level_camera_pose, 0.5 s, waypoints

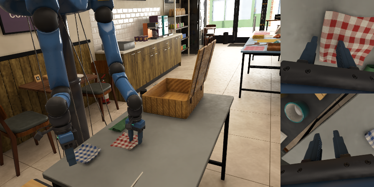R -310 514 703, 9 99 -11, -49 14 86, 29. L -72 629 998, -6 100 3, -87 -7 50, 44. Base. Camera 1451, -3 34 94, 100 7 0
R423629426509599489451514586029 L482657500494600503413493550044 B500500500

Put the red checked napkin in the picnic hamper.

L482660500494600503413493550038
